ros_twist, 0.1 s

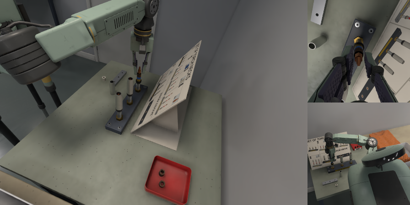R 612 290 153, 0 0 -100, 83 56 0, 21. Base. Camera 899 -192 526, -26 65 -71, 86 49 14

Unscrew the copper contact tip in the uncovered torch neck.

twist: {linear: {x: 0.003, y: 0.002, z: 0.004}, angular: {x: 0.00, y: 0.00, z: 0.00}}
gripper: {position: 0.000}
cmd_vel: {linear: {x: 0.000, y: 0.000}, angular: {z: 0.00}}
